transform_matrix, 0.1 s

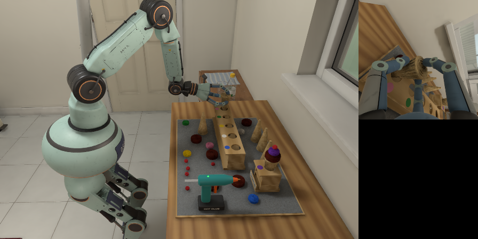R 553 196 916, 96 -3 -27, 11 -86 49, 38, tips 0 -30 146, 17 10 146, -28 16 146. Base. Camera 305 -843 1487, 1 83 -56, 100 -3 -3
matrix: 0.249 0.108 0.963 0.553 0.503 -0.864 -0.033 0.196 0.828 0.492 -0.269 0.916; gripper: 0.038; thumb: 0.000 -0.030 0.146; index: 0.017 0.010 0.146; middle: -0.028 0.016 0.146
base: 0.000 0.000 0.000

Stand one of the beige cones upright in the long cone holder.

matrix: 0.249 0.108 0.963 0.552 0.503 -0.864 -0.033 0.196 0.828 0.492 -0.269 0.891; gripper: 0.023; thumb: 0.000 -0.023 0.145; index: 0.010 0.007 0.143; middle: -0.020 0.010 0.143
